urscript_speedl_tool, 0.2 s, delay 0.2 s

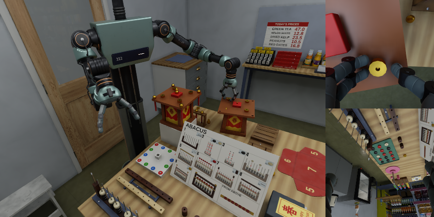R -205 397 577, 28 83 -49, 87 0 50, 126, tips 0 -75 146, 12 74 147, -12 74 147. L 395 600 1075, 0 100 0, -78 0 63, 32, tips 0 25 145, 12 -24 146, -12 -24 147. Base. Camera 795, -4 52 86, 100 8 0

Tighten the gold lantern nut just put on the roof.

speedl(in_tool([0.000, 0.000, 0.000, 0.00, 0.00, 0.00]), a=5) # right
rq_move(0) # right
set_thumb([0.000, 0.000, 0.000]) # right
set_index([0.000, 0.000, 0.000]) # right
set_middle([0.000, 0.000, 0.000]) # right
speedl(in_tool([0.002, -0.002, -0.003, -0.03, -0.02, -2.09]), a=5) # left
rq_move(191) # left
set_thumb([0.000, 0.000, 0.000]) # left
set_index([0.000, 0.000, 0.000]) # left
set_middle([0.000, 0.000, 0.000]) # left
set_base([0.000, 0.000, 0.00])
